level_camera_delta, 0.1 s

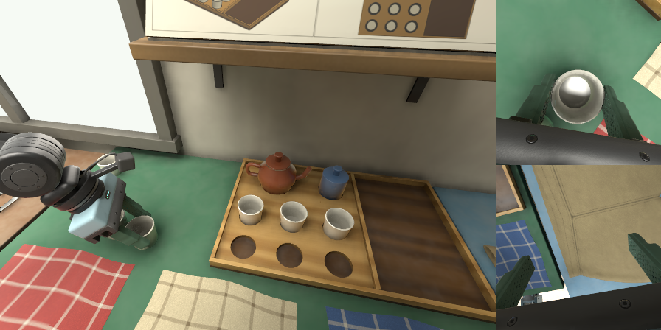R 522 180 49, 0 100 0, 98 0 -20, 110. L -209 386 263, 42 90 12, 27 0 -96, 53. Base. Head 12 40. Camera 1206, 0 64 76, 100 0 0

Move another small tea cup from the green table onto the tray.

R500500500 L501496500500500500498 B500500500
